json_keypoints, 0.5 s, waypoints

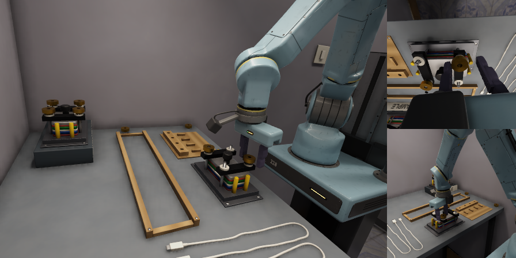R 430 74 90, -10 -2 -99, -18 98 0, 43. Camera 769 461 318, -42 -84 -34, -91 41 11
{"arm": {"points": [441.9, 77.2, 209.3, 435.2, 43.4, 90.1, 424.2, 105.5, 89.8]}}

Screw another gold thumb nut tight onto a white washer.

{"arm": {"points": [444.9, 77.1, 210.3, 455.6, 46.0, 90.6, 419.9, 98.0, 90.5]}}
